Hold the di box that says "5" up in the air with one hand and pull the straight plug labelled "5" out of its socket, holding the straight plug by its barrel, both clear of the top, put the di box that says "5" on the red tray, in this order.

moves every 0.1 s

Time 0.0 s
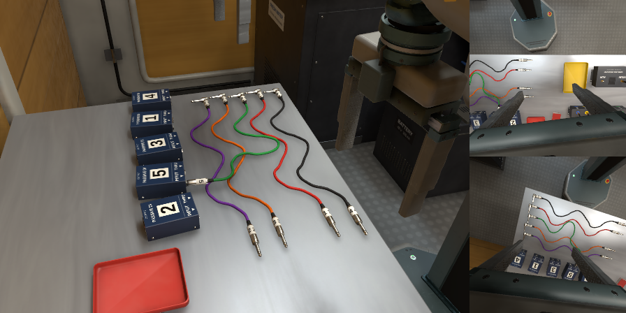C540 R494593471500600500538500407128e540539542 L543595352500600500538500407128e588547283

R502499499500500500460 L502499499500500500460
R499501496500500500460 L499500501500500501460
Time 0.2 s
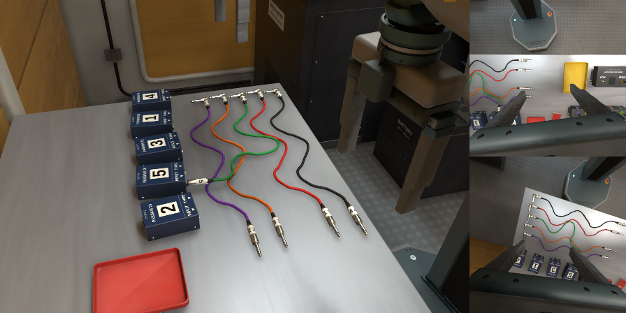C540 R494593471500600500538500407101e540539542 L543595352500600500538500407101e588547283

R495505490500501501470 L494501504499501503460e497495504
R488512479500502502500 L485504511498502507460e494489509
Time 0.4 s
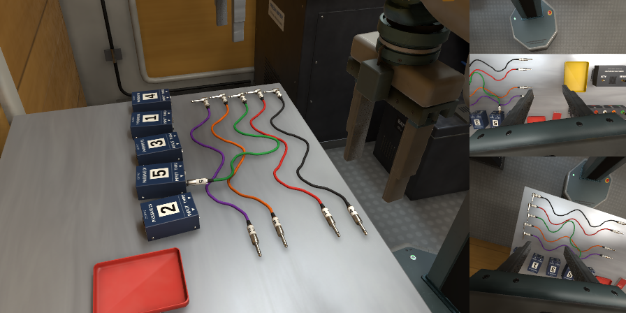C540 R493594470500600500538500407086e539539541 L542596353499600500538500407076e588547283

R480520467500504502500 L475507517497503511460e490486514
R474527457499505503500 L467510523496504514500
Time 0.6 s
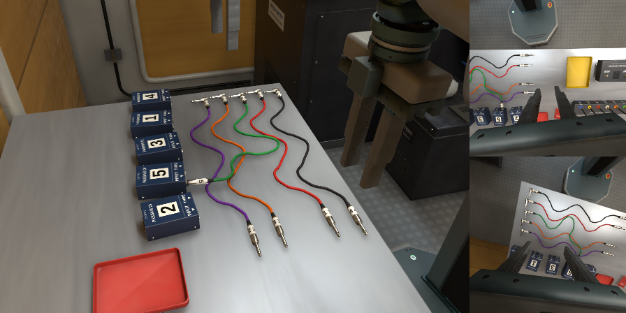C540 R491596466499600500536500407086e536538537 L539597355494600498536500407036e587544285

R469531450499505503500 L460511527496505517500
R468533448499505504500 L457512529495506518500
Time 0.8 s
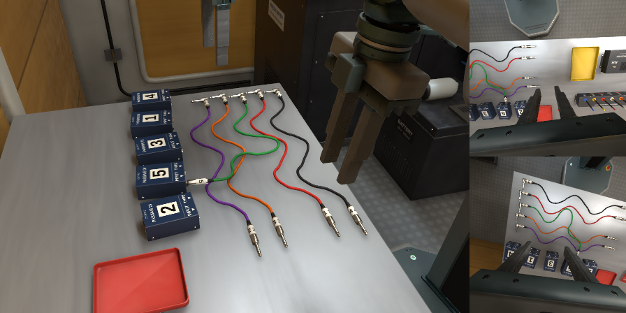C540 R484603456497600500533501405086e531537531 L531599360483599495533501406036e583543289

R468533447498505504500e469503452 L456512531495506519500
R468533447498505505500e471504450 L456511531495506519500
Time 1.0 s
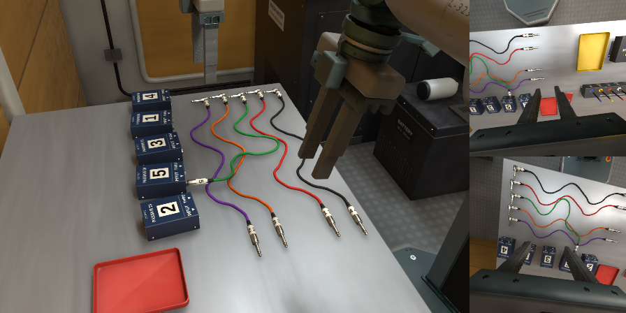C540 R479608447496600499530501405086e526538523 L523601365474596493530501405036e579544293

R468532447498505505500 L456511532495505520500
R468533447499505505500 L456511532495506520500e476517527
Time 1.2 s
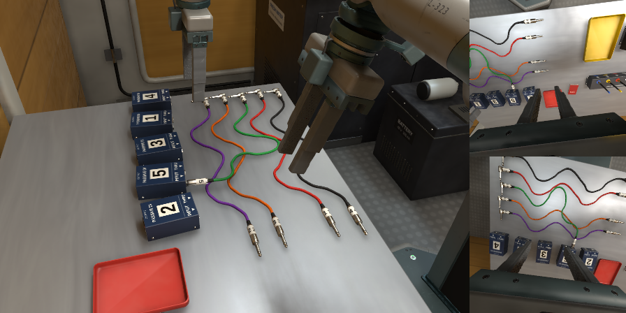C540 R473614439494600499527501404086e522538515 L516603370463593491527501404036e575545298

R467532447499506504500 L456511532495506520500
R467533448499506504500 L456510531496506519500
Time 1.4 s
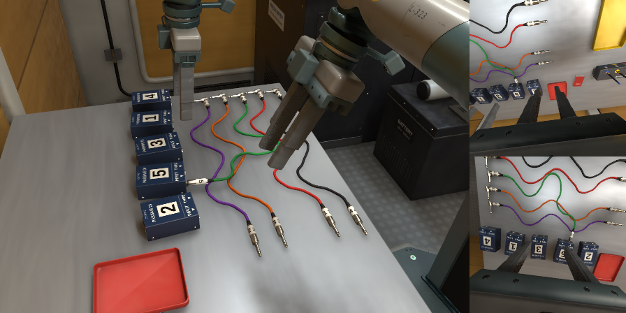C540 R468619430492600499524501403086e517540506 L508605376453588490523501403036e571547302

R467532448498506504500 L458509530496505518500
R470530451498505505500 L463508527496505517500
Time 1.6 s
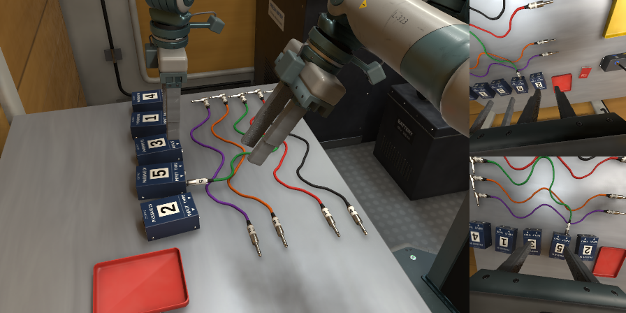C540 R462625422490600499521501402086e514543497 L501607380445583489521501402036e568550307

R474526457498504504500 L469507524496504515500
R480520466499503504500 L477505518497503512500
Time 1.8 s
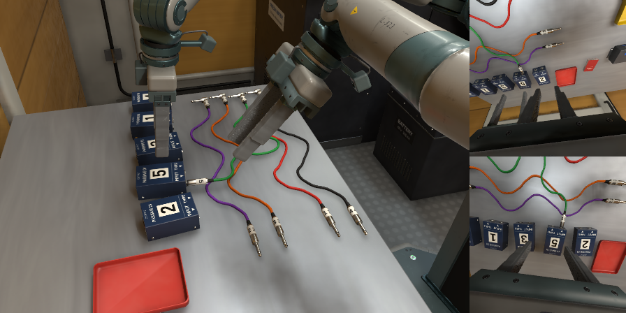C540 R458629415488599498518500402086e511546489 L496608384438578488518500402036e565551311

R485514475 L484503512498502508500
R491508484 L491501508
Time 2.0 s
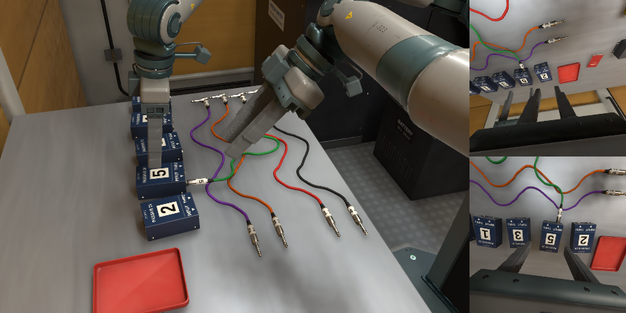C540 R456632412487599498518500402086e510548484 L494609386436576488518500402036e564553314

L496499503500501503500
hold
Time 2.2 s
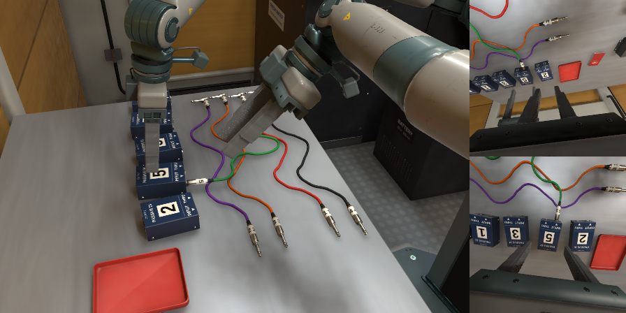C540 R455633410487599498517500402086e509549482 L492609387434574488517500401036e563553315

hold
hold
hold
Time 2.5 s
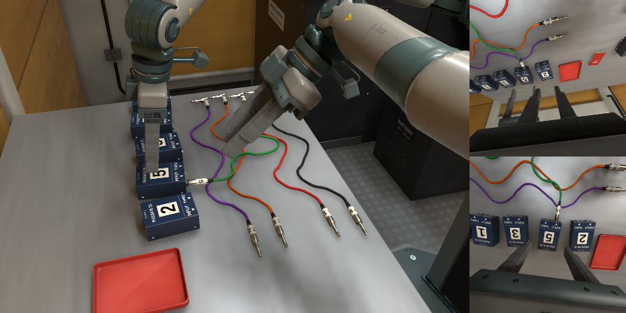C540 R455633410486599498517500402086e509549482 L492609387434574489517500401036e564554314

hold
R502498500500501500500 L502499499
L503498499
hold
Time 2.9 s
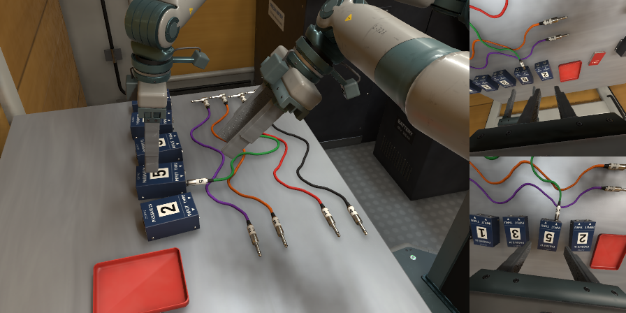C540 R455633410486599498517500401086e509549482 L492609387434574489517500401036e564554314

R502498499
hold
hold
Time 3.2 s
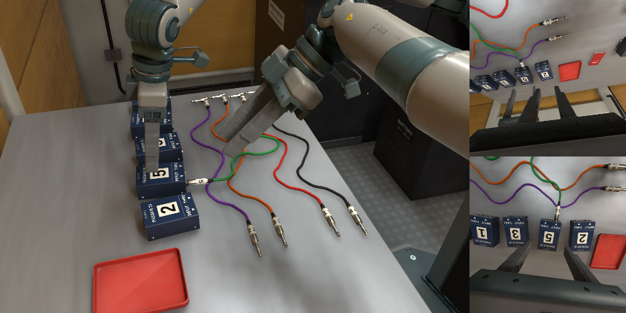C540 R455632410487599498516500401086e509549482 L493609387434574489517500401036e564554314

R502505500
R503512501
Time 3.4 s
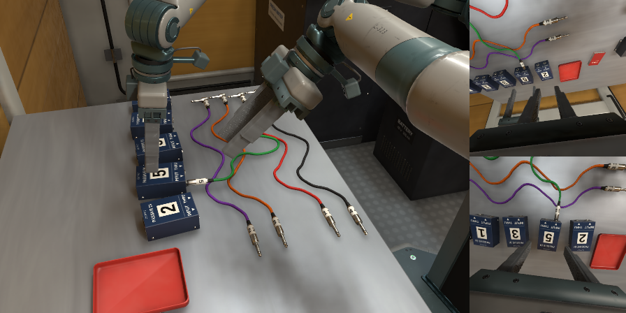C540 R455633410487599498516500401086e509549482 L493609387434574489517500401036e564554314

R503526501e498513497
R503536501e497518496
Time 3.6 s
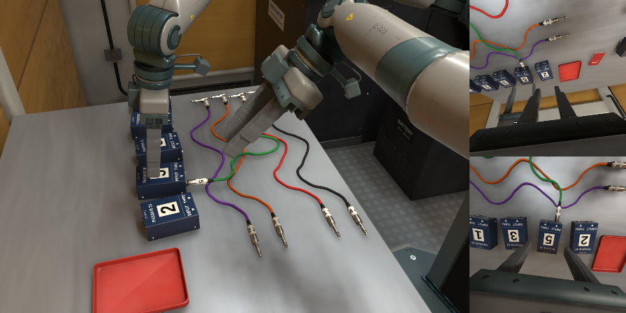C540 R455637410487599498516500401086e509550482 L493609387434574489517500401036e564554314

R502541500500499501500e497520495
R502538500
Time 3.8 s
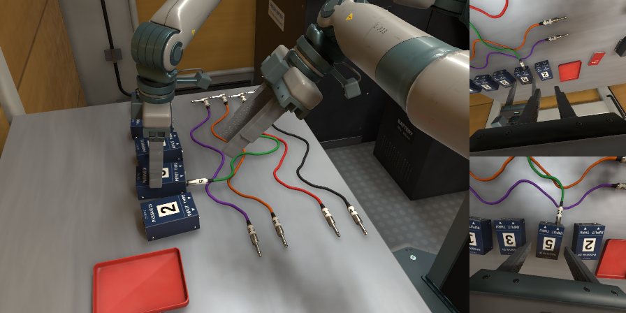C540 R455645410486599498517500401086e509553481 L492609387434574489517500401036e564553314

R502529500
R502520500
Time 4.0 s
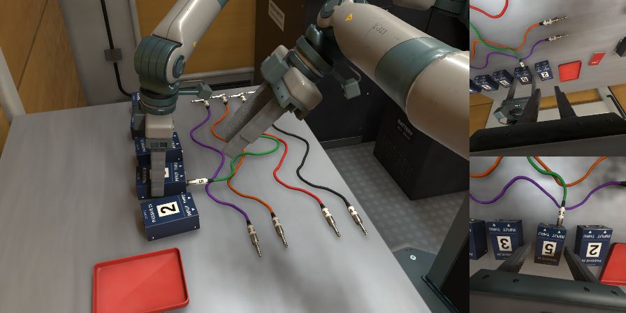C540 R455650410486599498517500401086e508556481 L492609387434574489517500401036e564554314

R501510499
hold
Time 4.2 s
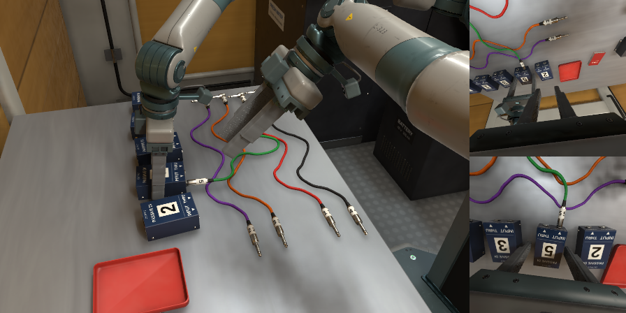C540 R455651410486599498517500401086e508558481 L493609387434574489517500401036e564554314

hold
R502499500500500500460
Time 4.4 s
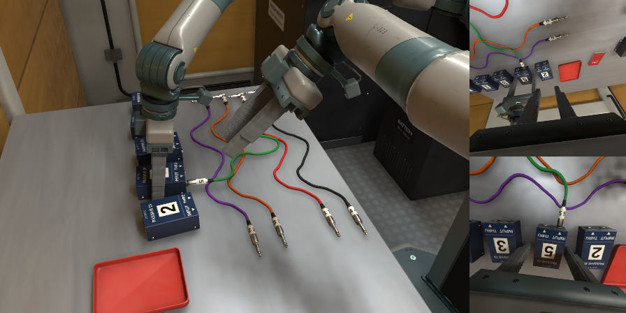C540 R455652410486599498517500401086e508558481 L493609387434574489517500401036e564554314

R502499500500500500460
R501499500500500500460
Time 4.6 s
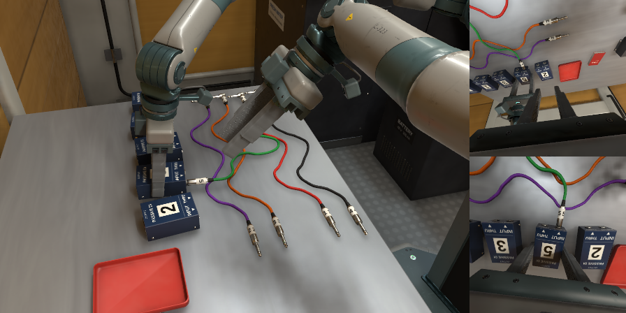C540 R455652410486599498517500402064e508558481 L493609387434574489517500401036e564554314

R501499500500500500490
R501499500500500500490
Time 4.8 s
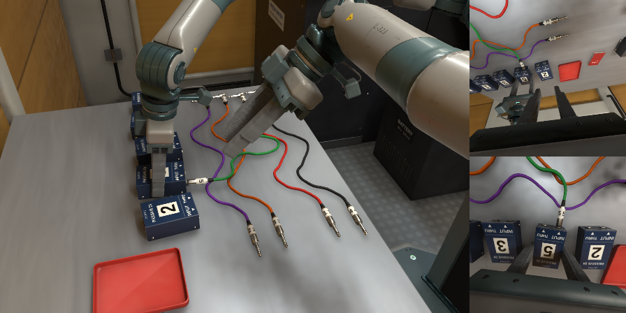C540 R455652410486599498517500402064e508558481 L493609387434574489517500401036e564554314

R501499500500500500490
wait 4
R501491500 L498502507e496500509
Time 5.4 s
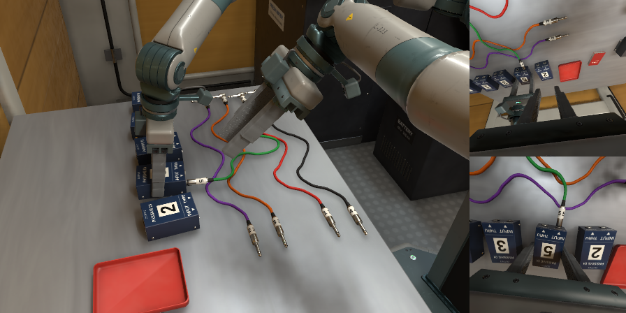C540 R455652410486599498517500402064e508558481 L493609387434574489517500401036e564554314

R501481500 L494505517e492502517
R501462500 L488509534e485505534
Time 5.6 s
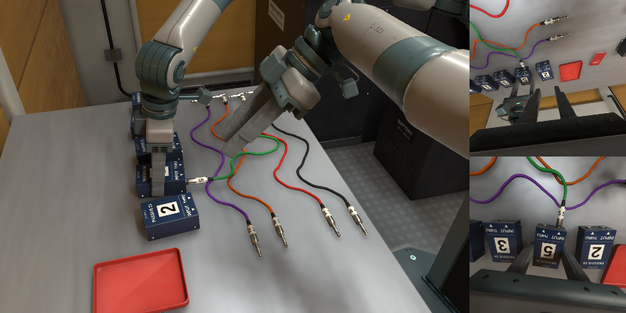C540 R455650410486599498517500401064e508557481 L492610389434574489517500401036e563553316

R502447500 L484512547e481510546
R502441500499501500500 L483514553e480513553
